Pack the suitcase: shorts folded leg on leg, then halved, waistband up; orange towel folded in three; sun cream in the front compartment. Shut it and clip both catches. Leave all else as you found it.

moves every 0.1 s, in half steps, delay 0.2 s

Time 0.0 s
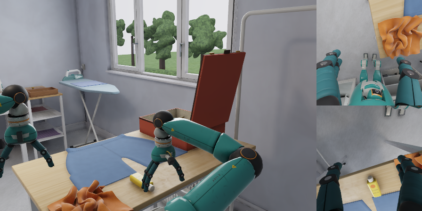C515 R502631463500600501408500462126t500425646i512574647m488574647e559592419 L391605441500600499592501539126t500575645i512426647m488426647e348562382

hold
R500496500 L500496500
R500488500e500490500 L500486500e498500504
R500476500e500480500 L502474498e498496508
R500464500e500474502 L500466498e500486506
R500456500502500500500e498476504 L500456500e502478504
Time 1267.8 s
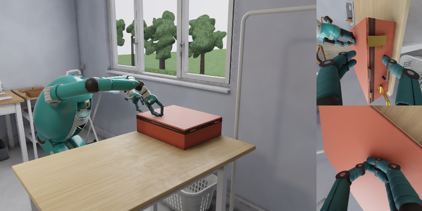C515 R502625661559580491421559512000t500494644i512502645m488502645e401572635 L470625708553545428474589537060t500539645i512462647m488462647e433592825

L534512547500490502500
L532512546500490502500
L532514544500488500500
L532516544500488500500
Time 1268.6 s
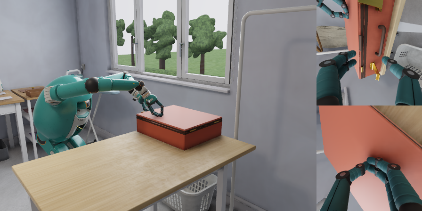C515 R502625661559580491420559512000t500494644i512502645m488502645e401572635 L484631729564545438467589531060t500539645i512462647m488462647e423587834

L535518535500488500500
L543516535e496496502
L549516534500496500500e498494500
L546516524
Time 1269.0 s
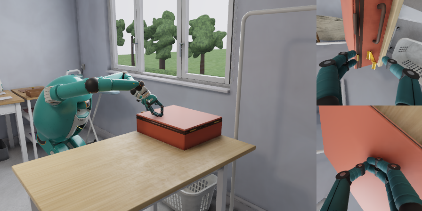C515 R502625661559580491421559512000t500494644i512502645m488502645e401572635 L491634737569545443465589528060t500539645i512462647m488462647e422586836

L541516511
R504516500 L536512493
L528510478
L522508476
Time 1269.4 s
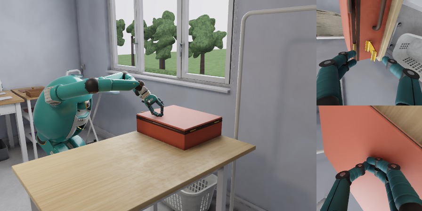C515 R502625661559581491420559512000t500494644i512502645m488502645e401572635 L501638740569545444465589528060t500539645i512462647m488462647e424588834

L516506481
L509504489
hold
hold
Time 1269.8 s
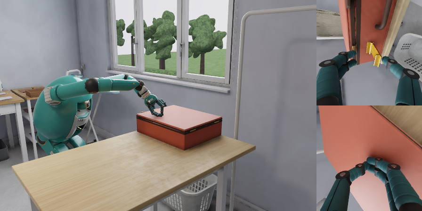C515 R502625661559581491420559512000t500494644i512502645m488502645e401572635 L504638736569545444465589528060t500539645i512462647m488462647e427592831

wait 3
L504502500
Rm500503501
hold
L502502500
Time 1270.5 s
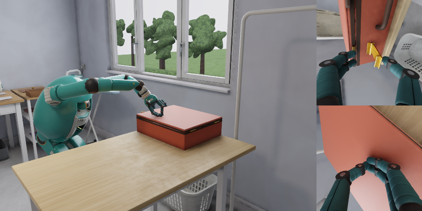C515 R502625661559581491420559512000t500494644i512502645m488502645e401572635 L505639736569545444465589528060t500539645i512462647m488462647e427592831

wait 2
L504498498502500500500
L506494498
L506490498
L504486498
L504484498
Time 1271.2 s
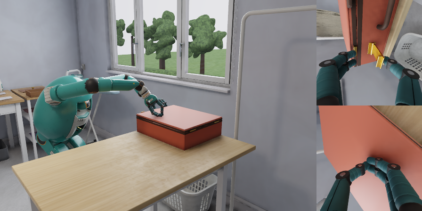C515 R502625661559581491420559513000t500494644i512502645m488502645e401572635 L505637736569545444465589529060t500539645i512462647m488462647e428591831

L504482498
L504482496
L505480494
L507480493t500500501
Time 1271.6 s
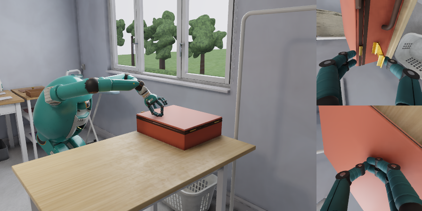C515 R502625661559581491420559512000t500494644i512502645m488502645e401572635 L506633736570545444465589529060t500539645i512462647m488462647e428589831

L507482493
L509484491
L509488491t500499500
L509488491
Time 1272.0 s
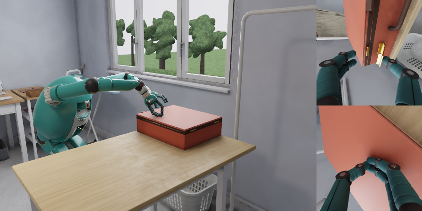C515 R502625661559581491420559512000t500494644i512502645m488502645e401572635 L507628734569545444465589529061t500540646i512462647m488462647e429588830

L511490491
L511490489
L509492491t500498499
L507496493
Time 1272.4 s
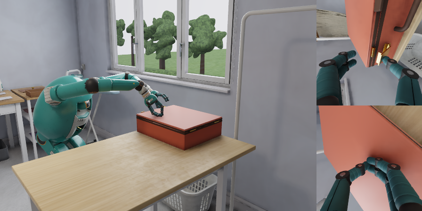C515 R502625661559581491420559513000t500494644i512502645m488502645e401572635 L509626732569545444465589529061t500540646i512462647m488462647e430588828

L507498493
hold
hold
L502500500
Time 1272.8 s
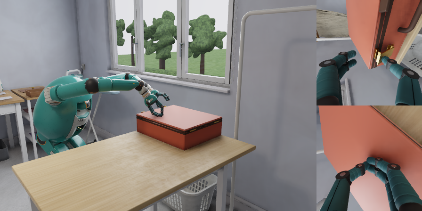C515 R502625661559581491420559512000t500494644i512502645m488502645e401572635 L510625731569545444465589529059t500538645i512462647m488462647e431588827

Lt500501500
hold
L504500498500502502500
L506498496498502502500
L506498496
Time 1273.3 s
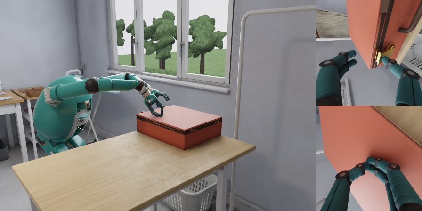C515 R502625661559581491420559512000t500494644i512502645m488502645e401572635 L510625731569545444465589529060t500539645i512462647m488462647e431588827

L506498496
L506500496
L506500496t500500501
L506500496
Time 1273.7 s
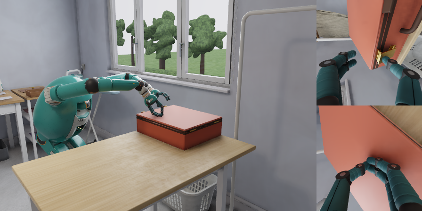C515 R502625661559581491420559512000t500494644i512502645m488502645e401572635 L510624730569545443465589529060t500539645i512462647m488462647e432588826

Rt500501499 L506500496
L506500496t500499500
L506502496
L504502496
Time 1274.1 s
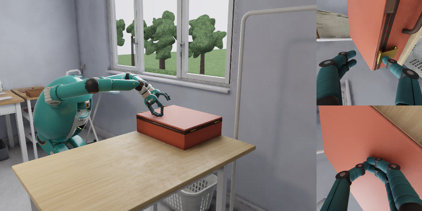C515 R502625661559581491420559513000t500493644i512502645m488502645e401572635 L511623729569545443465589529060t500539646i512462647m488462647e432588826

L504500498
Rt500502500 L504500498
L504502498
L504502498
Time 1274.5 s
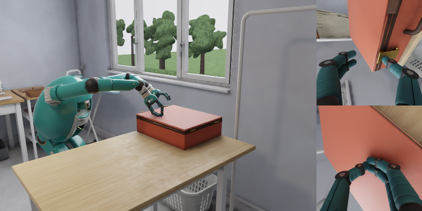C515 R502625661559581491420559513000t500493644i512502645m488502645e401572635 L512623728569545443465589529060t500539646i512462647m488462647e433588825

Rt500502499 L506500498
hold
L504502498
hold
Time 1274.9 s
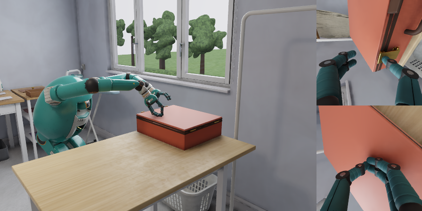C515 R502625661559581491420559512000t500494644i512502645m488502645e401572635 L512623728568546443464589529061t500539646i512462647m488462647e433588825

Lt500500499
R502514500t500501500 L502502500t500504499i500496500m500496500
R502506500t500491502i500512503m500513503 L497502506t500514499i500487500m500487500
R500492500t500473503i500528504m500530504 L489500513t500522499i500480500m500480500
R496474498t500462501i500534503m500544502 L480498524t500526500i500478500m500475500
R490460497t500468499i500538500m500539500 L474496530t500516501i500482500
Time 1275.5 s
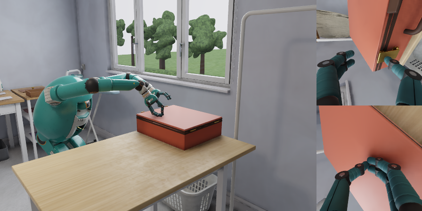C515 R502623661559581491420559513020t500477647i512515647m488514647e401572635 L510623730569546443465589529093t500556645i512447647m488446647e432587826

R488460497500502502500i500531498m500532498 L474494530t500508500i500489499
R486462497i500514498m500519497 L474496528502498502500t500502500
R484464497500504500500i500503499m500504499 L476496530502496504500
R482466497t500500499i500498500m500497500e487472493 L476492528502496504500
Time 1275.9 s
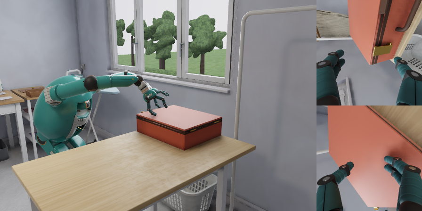C515 R499615661558581490420559513079t500453646i512547646m488550646e399567633 L505622736569546444464589529118t500568645i512433647m488433647e426584832

R480468496500504500500t500501500m500495501 L476490526504498506500
R475468494500506500500 L476490526504498506500
R471470492500506500500m500497500 L478490526504496506500
R469470492500506500500 L478488526504496506500
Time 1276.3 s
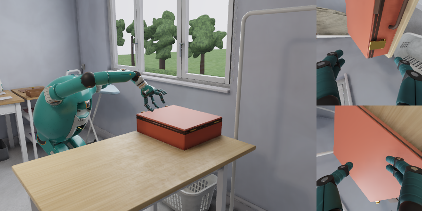C515 R495608660558581488421559516076t500453645i512546646m488547646e396562631 L500620742568550447460587530120t500569645i512432646m488433647e420578836

R465472493500504502500m500499500 L478486524502496506500
R463474491500504502500 L478486524502496506500
R461476491500506500500 L478486524504496504500
R457476489500506500500 L480484524504496504500
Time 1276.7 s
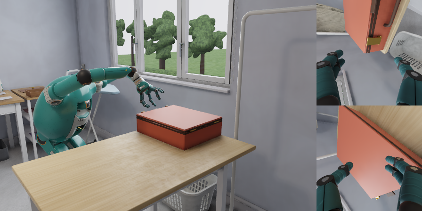C515 R486601658557581486422559520075t500453645i512546646m488546646e391557626 L494617748568555451455584531120t500569645i512432646m488433647e414574838

R455478490500504502500e470474478 L480482524502496506500
R453480488500504502500 L482482522502496506500
R449482488500506500500 L482480522504496506500
R445484486500506502500 L482480520504496506500
